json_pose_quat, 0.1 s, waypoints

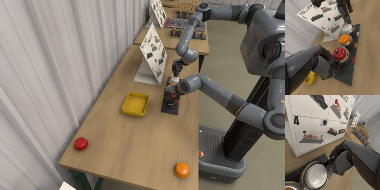R 472 -47 77, 1 0 -100, 42 -91 0, 24, tips 16 27 124, 25 68 125, 6 67 125, -13 41 66. L 469 223 76, 0 1 -100, -71 70 1, 24, tips 16 -27 124, 25 -68 124, 6 -67 125, -13 -40 67. Base. Camera 487 961 767, 15 -72 -68, -97 -23 3
{"right": {"position": [0.472, -0.047, 0.077], "rotation": [0.001, -0.976, -0.217, -0.003], "gripper": 0.024, "thumb": [0.016, 0.027, 0.124], "index": [0.025, 0.068, 0.125], "middle": [0.006, 0.067, 0.125], "ring": [-0.013, 0.041, 0.066]}, "left": {"position": [0.469, 0.223, 0.076], "rotation": [0.000, 0.387, -0.922, -0.004], "gripper": 0.024, "thumb": [0.016, -0.027, 0.124], "index": [0.025, -0.068, 0.124], "middle": [0.006, -0.067, 0.125], "ring": [-0.013, -0.040, 0.067]}, "base": [0.000, 0.000, 0.000]}

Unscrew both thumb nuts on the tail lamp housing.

{"right": {"position": [0.472, -0.048, 0.075], "rotation": [0.001, -0.974, -0.227, -0.003], "gripper": 0.005, "thumb": [0.018, 0.041, 0.119], "index": [0.025, 0.061, 0.123], "middle": [0.006, 0.061, 0.122], "ring": [-0.013, 0.041, 0.064]}, "left": {"position": [0.469, 0.223, 0.074], "rotation": [-0.001, 0.391, -0.920, -0.004], "gripper": 0.005, "thumb": [0.018, -0.036, 0.122], "index": [0.025, -0.063, 0.124], "middle": [0.006, -0.062, 0.124], "ring": [-0.013, -0.040, 0.066]}}
